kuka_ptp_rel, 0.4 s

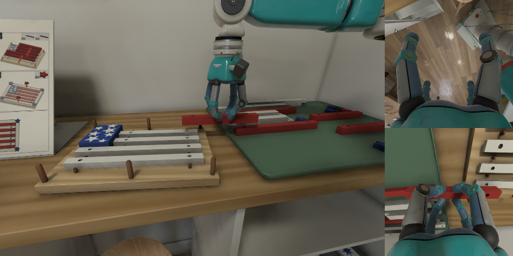R joints 51 74 -46 113 87 -93 36, 408 -351 66, -4 2 -100, 98 21 -3, 21, tips 0 -16 121, 18 0 122, 0 18 122, -18 0 122. L joints 73 69 -42 130 -73 106 -11, 333 248 203, 0 0 -100, 0 -100 0, 126, tips 0 73 123, 73 0 123, 0 -73 123, -73 0 123. Torso joints 436. Base. Head -38 24. Camera 150 -57 203, 72 -56 -41, -62 -79 0

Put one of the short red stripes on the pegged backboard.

R: PTP_REL {A1 9.88, A2 -16.38, A3 -4.64, A4 -12.35, A5 -5.33, A6 -4.43, A7 4.75}
R: GRIP(5.7)
R: SET_middle({middle_x 1.0, middle_y -1.0, middle_z -1.0})
R: SET_ring({ring_x 1.0, ring_y 0.0, ring_z -1.0})
L: PTP_REL {A1 0.04, A2 -0.05, A3 -0.02, A4 0.00, A5 0.00, A6 0.02, A7 0.05}
